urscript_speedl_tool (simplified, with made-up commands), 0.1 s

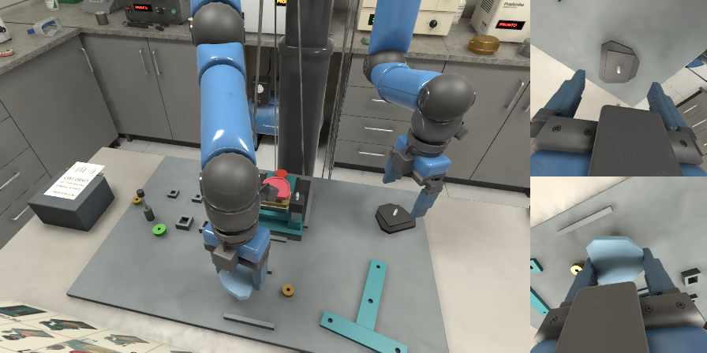R -47 499 284, 0 100 0, -91 0 42, 64. L 287 470 447, 0 100 0, -27 0 96, 92. Base. Camera 1445, 0 68 73, 100 1 0

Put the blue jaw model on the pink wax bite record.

right: speedl(in_tool([-0.002, 0.001, -0.018, 0.00, 0.00, 0.00]), a=5)
right: rq_move(108)
left: speedl(in_tool([0.002, 0.000, -0.023, 0.00, 0.00, 0.00]), a=5)
left: rq_move(5)
set_base([0.000, 0.000, 0.00])
